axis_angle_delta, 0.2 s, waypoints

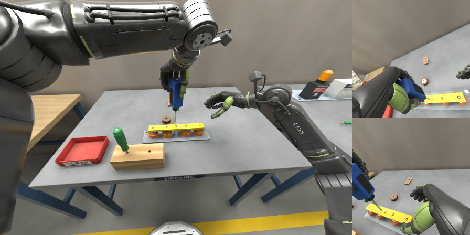R 504 -183 157, -2 75 -67, 100 4 1, 72, tips 15 3 124, 21 91 125, 4 90 125, -12 91 121, -27 90 109. L 497 -42 254, 2 0 -100, -93 -38 -2, 36, tips 15 -21 124, 21 -72 126, 5 -72 125, -13 -71 121, -27 -69 109. Base. Head -4 41. Camera 107 -8 462, 76 -5 -65, -7 -100 0

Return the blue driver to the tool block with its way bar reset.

right position: 0.0 0.0 0.0; gripper: 7.3; thumb: 0.0 0.0 0.0; index: 0.0 0.0 0.0; middle: 0.0 0.0 0.0; ring: 0.0 0.1 0.0; little: -0.1 0.3 0.0
left position: 0.0 0.0 0.3; rotation: -0.05 0.07 -1.00 8.5; gripper: 2.1; thumb: 0.3 -3.5 -1.2; index: 0.0 1.7 -0.4; middle: 0.1 0.8 -0.2; ring: 0.1 0.7 -0.2; little: 0.0 0.0 0.0
base: 0.0 0.0 0.0
